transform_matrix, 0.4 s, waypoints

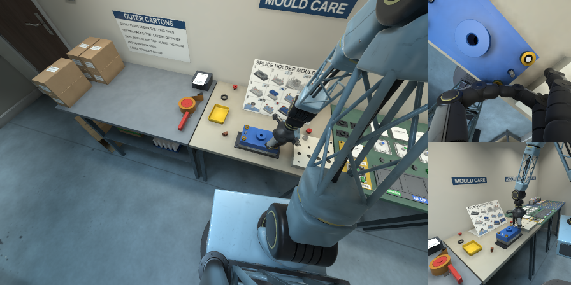R 466 -44 57, 0 2 -100, 51 -86 -2, 0, tips 0 -12 149, 30 99 175, 0 7 150, -30 109 170. Base. Camera 5 213 788, 51 7 -86, 14 -99 0
matrix: 0.861 0.508 -0.001 0.466 0.508 -0.861 0.020 -0.044 0.009 -0.018 -1.000 0.057; gripper: 0.000; thumb: 0.000 -0.012 0.149; index: 0.030 0.099 0.175; middle: 0.000 0.007 0.150; ring: -0.030 0.109 0.170
base: 0.000 0.000 0.000

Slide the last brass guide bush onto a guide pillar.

matrix: 0.862 0.508 -0.004 0.465 0.508 -0.861 0.015 -0.044 0.004 -0.015 -1.000 0.066; gripper: 0.013; thumb: 0.000 -0.020 0.159; index: 0.030 0.124 0.158; middle: 0.000 0.018 0.161; ring: -0.030 0.122 0.160
